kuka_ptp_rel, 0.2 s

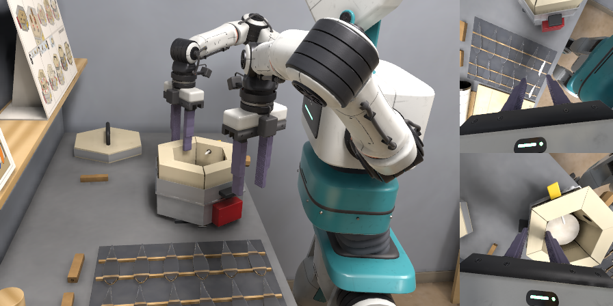R joints 115 44 -112 104 -73 81 15, 455 -204 1017, 1 1 -100, -65 76 0, 47. L joints 138 41 -111 134 -55 76 32, 278 140 1077, 0 0 -100, -77 -64 0, 53. Torso joints 391. Base. Camera 342 937 1493, -2 -92 -40, -100 -1 7

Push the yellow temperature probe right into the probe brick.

R: PTP_REL {A1 2.58, A2 1.02, A3 1.98, A4 0.37, A5 2.26, A6 3.49, A7 -2.17}
R: GRIP(32.3)
